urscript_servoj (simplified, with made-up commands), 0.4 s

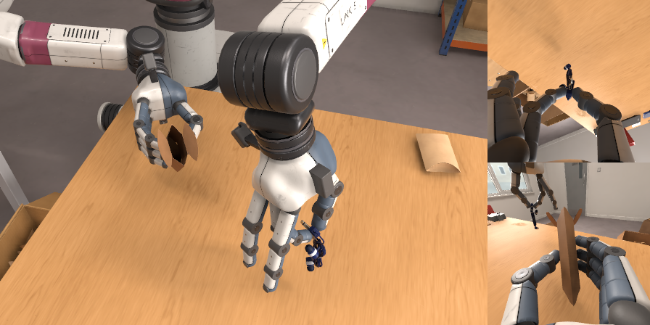R joints 102 2 77 109 -10 76 6, 609 208 119, 83 54 -16, 55 -84 0, 20, tips 0 -20 145, 23 18 147, 0 18 147, -23 18 147. L joints 138 40 63 59 -84 -93 -22, 739 448 169, -1 26 -96, -80 57 17, 5, tips 0 13 145, 23 -82 143, 0 -9 146, -23 -87 141. Torso joints 74. Camera 1081 456 643, -66 -18 -73, -27 96 0
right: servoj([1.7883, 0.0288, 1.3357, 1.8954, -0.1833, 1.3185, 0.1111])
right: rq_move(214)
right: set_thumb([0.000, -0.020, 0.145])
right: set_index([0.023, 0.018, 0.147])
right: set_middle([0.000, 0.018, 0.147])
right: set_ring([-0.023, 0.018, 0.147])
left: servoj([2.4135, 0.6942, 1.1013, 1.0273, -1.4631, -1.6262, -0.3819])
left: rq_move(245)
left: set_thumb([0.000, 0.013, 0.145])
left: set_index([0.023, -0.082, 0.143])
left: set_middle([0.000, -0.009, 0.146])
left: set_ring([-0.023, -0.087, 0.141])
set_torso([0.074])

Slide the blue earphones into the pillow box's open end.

right: servoj([1.7625, 0.0265, 1.2985, 1.8635, -0.3614, 1.3226, 0.1809])
right: rq_move(244)
right: set_thumb([0.000, -0.014, 0.143])
right: set_index([0.023, 0.013, 0.145])
right: set_middle([0.000, 0.014, 0.146])
right: set_ring([-0.023, 0.014, 0.145])
left: servoj([2.5134, 0.6823, 1.1098, 1.0705, -1.4083, -1.7072, -0.3976])
left: rq_move(255)
left: set_thumb([0.000, 0.009, 0.143])
left: set_middle([0.000, -0.003, 0.143])
left: set_ring([-0.023, -0.086, 0.141])
